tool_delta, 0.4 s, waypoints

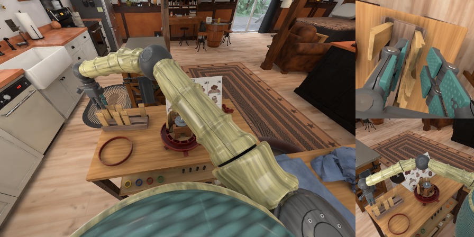R -498 535 634, -1 100 0, -8 0 100, 30. Base. Camera 704, 0 72 69, 100 0 0

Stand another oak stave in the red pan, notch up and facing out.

R499500520500500500472 B500500500
